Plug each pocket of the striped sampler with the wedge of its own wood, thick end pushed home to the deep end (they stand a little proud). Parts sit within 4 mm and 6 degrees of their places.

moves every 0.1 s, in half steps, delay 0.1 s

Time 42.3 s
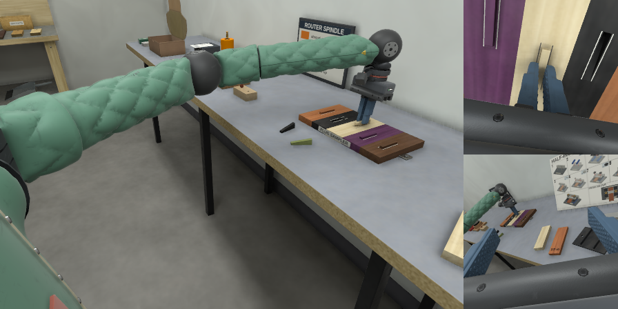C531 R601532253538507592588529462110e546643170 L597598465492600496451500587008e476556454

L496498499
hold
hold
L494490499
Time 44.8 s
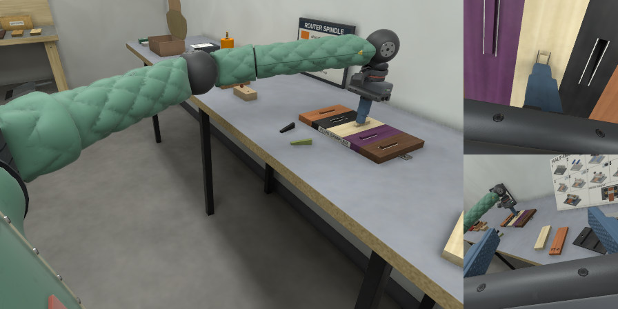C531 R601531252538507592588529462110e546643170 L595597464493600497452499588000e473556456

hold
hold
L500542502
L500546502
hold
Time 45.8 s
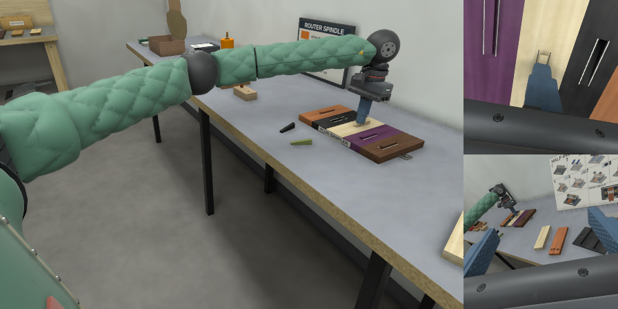C531 R601532253538507592588529462110e546643170 L595597464492600497452499588000e474556455

L500494502498500500526
L496482501
L484468501
L451454502503498494500
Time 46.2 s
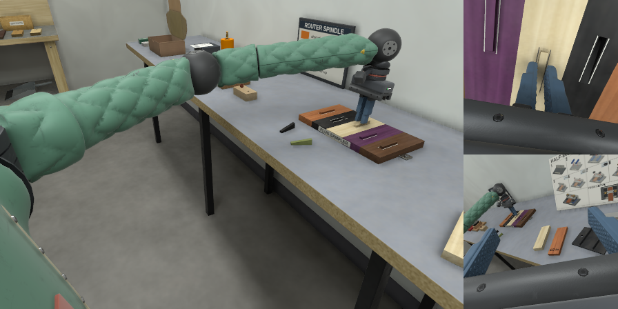C531 R602532253538507592588529462110e546643170 L595596464491600495452500588021e474555455

L420448503505496493500
L395458507508492487500
L385474507513490484500
L379490510514488480500
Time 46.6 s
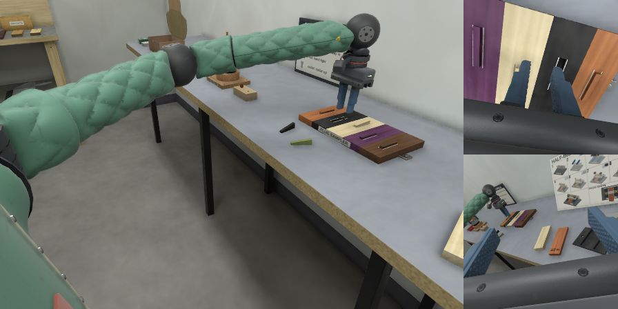C531 R601531253538507592588528462110e546643170 L578587465499600501449499586026e458552464

L381498506514486480500
L381508506514486478500
L388516505512488480500
L401526508509490483500
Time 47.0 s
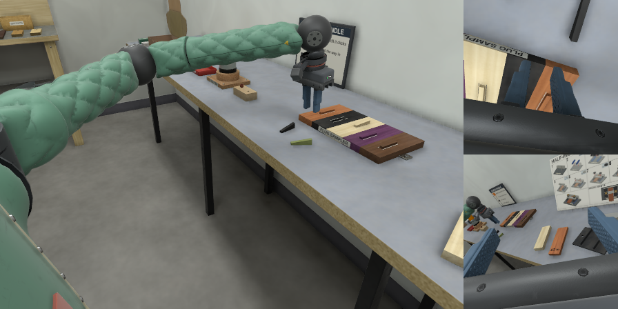C531 R601531253538507592588529462110e546643170 L554588466513598512441498581026e427555474

L422534505506492487500
L455532503504496490500
L480524501503498496500
hold
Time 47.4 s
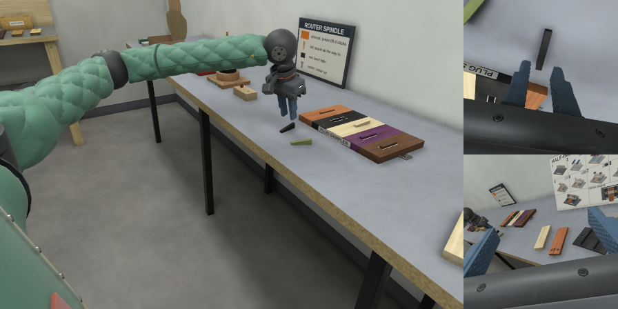C531 R601531253538507592588529462110e546643170 L541594467521596517437500578026e407559477

L498502500
hold
hold
L498506500
L498516498498500498500
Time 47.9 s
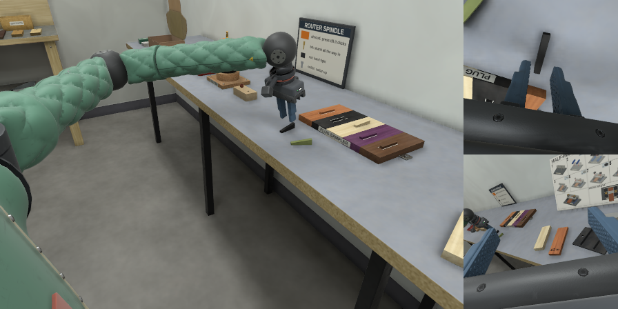C531 R601531253538507592588529462110e546643170 L541595467521596518437499577026e406560477

L498526498
L498528500
L498522502
L498514502
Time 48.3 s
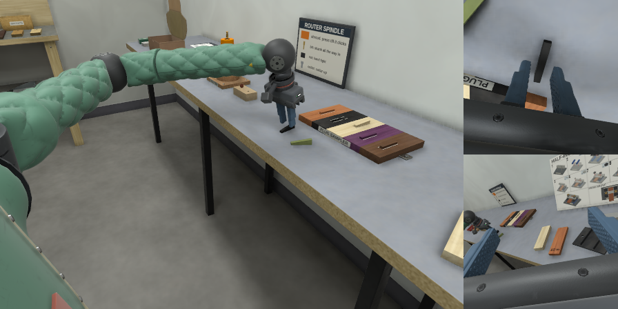C531 R601531253538507592588529462110e546643170 L541600467521596517437500578026e405562477

L498506500
L498504500
L498500500
L498498500500500500474
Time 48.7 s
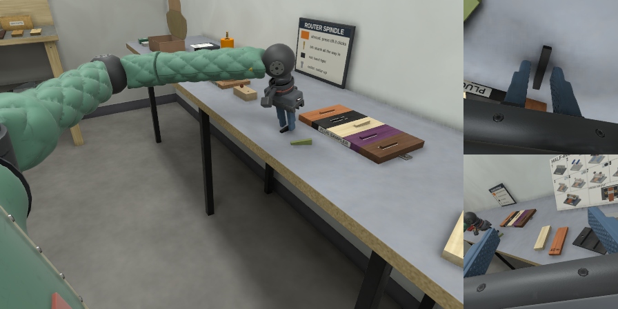C531 R601531253538507592588529462110e546643170 L541602467522596517437501578026e405562477

hold
hold
hold
hold
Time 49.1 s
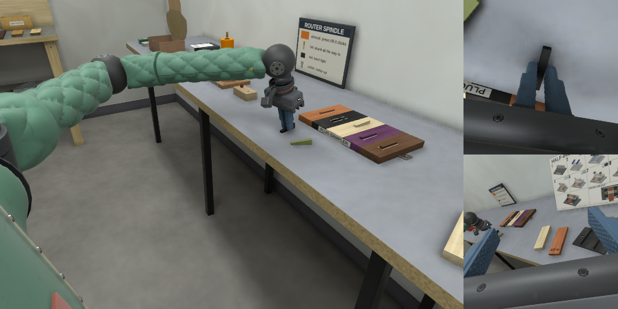C531 R601531253538507592588529462110e546643170 L541602467521596517437500578009e405563477

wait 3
L498492500
L500482502500498500500e512488500
L506468503496488499500e520486499
L516456503492472499500
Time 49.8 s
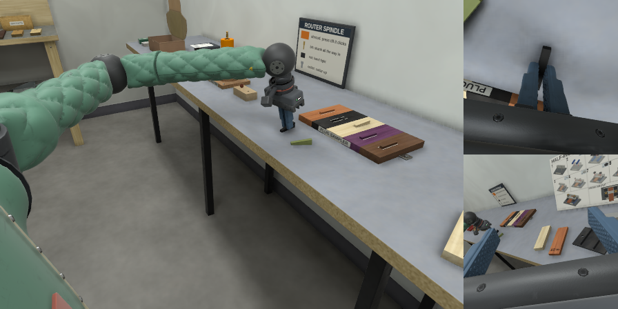C531 R601531253538507592588529462110e546643170 L541601467521596517436500577008e405561477

L528456503484446497500
L537460506481420495500
L543466509478406496500
L547472510478400496500
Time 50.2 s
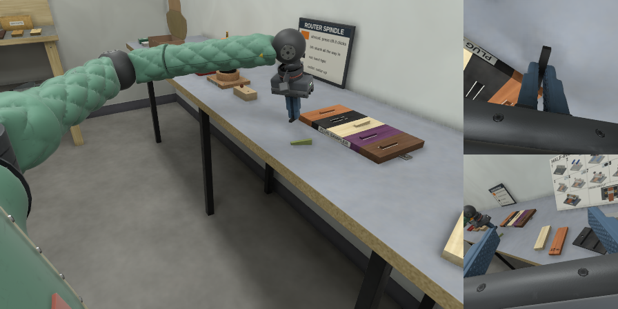C531 R601531253538507592588529462110e546643170 L547593468517597514413508549008e413559476

L551476509478394496500e581496487
L553482509480392499500e582494485
L553486511482392501500e584496482
L553490511484392501500e583502480
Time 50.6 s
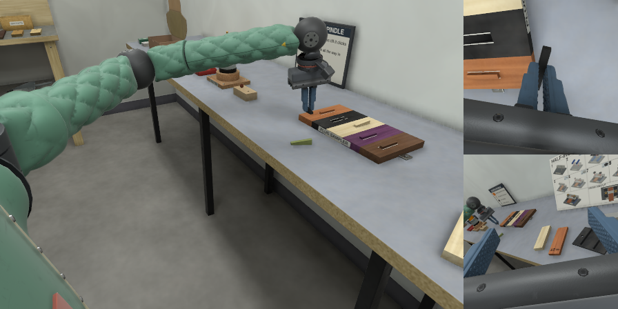C531 R601531253538507592588529462110e546643170 L557588470510599509404512476008e428558474

L553494511487392504500e583502478
L553498511489392506500e586502474
L553502511491390507500e586502472
L553504511495390507500e587504468
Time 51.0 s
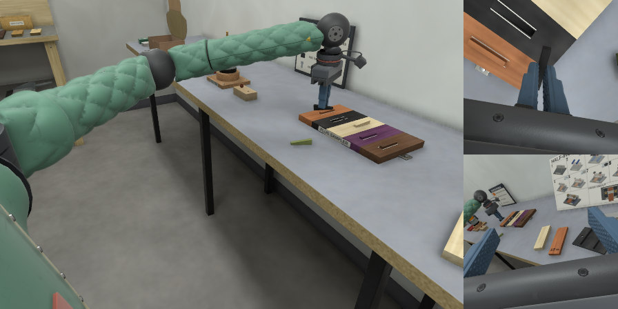C531 R601531253538507592588529462110e546643170 L569588473502600503447503415008e443557470

L549510510496394510500e585506466
L543518509496402510500e579506467
L531522507499420508500
L517522505501440506500
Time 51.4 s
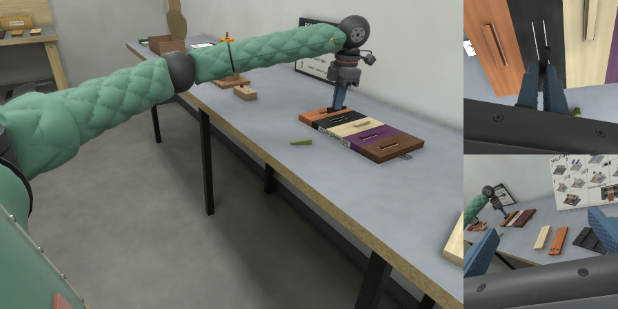C531 R601532253538507592588529462110e546643170 L580591475495600497520498402008e458558464

L508516503501464504500
L500510502500484502500
L498502500
hold
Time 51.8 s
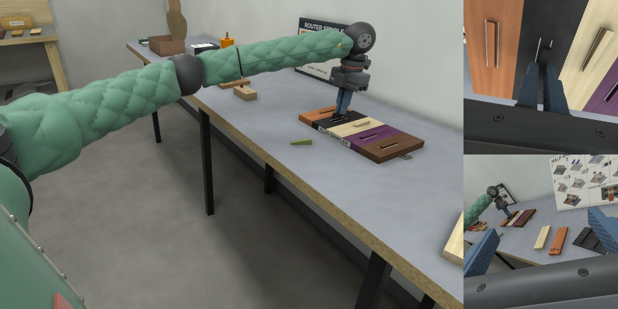C531 R601531253538507592588529462110e546643170 L583594475492600495548500412008e462559462

hold
hold
L496502501
L494506501
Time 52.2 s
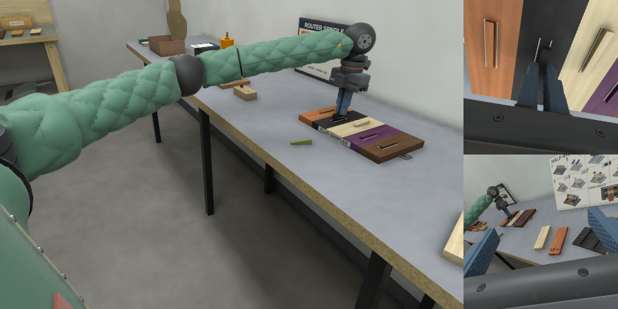C531 R601531253538507592588529462110e546643170 L583595475492600495548500412008e463559462

L494508501
L496510499
L496514499
L496516499
